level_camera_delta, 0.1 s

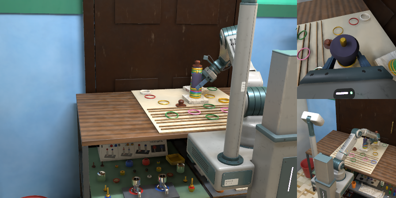R 291 499 1808, -71 71 -4, -7 -1 100, 65. Base. Camera 599, 1 31 95, 100 -3 0

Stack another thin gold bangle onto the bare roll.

R500501500500500500515 B500500500
